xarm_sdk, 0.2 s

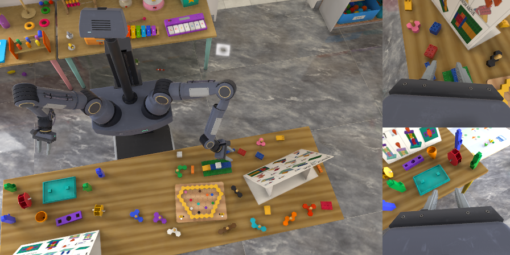R 216 -504 945, 66 -30 -68, -42 -91 0, 42. L 383 538 843, 23 65 -72, 94 -34 -1, 48. Base. Camera 921 157 2579, -40 10 -91, 18 98 2
right.set_servo_cartesian([216.0, -504.2, 945.4, -179.8, -46.9, -24.8])
right.set_gripper_position(328)
left.set_servo_cartesian([383.3, 537.8, 843.0, -179.5, -44.0, 69.8])
left.set_gripper_position(374)
base.move(0.0, 0.0, 0.0)

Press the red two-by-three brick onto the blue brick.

right.set_servo_cartesian([215.7, -504.3, 945.3, -179.9, -46.9, -24.8])
left.set_servo_cartesian([367.2, 571.9, 833.9, -180.2, -45.9, 62.4])
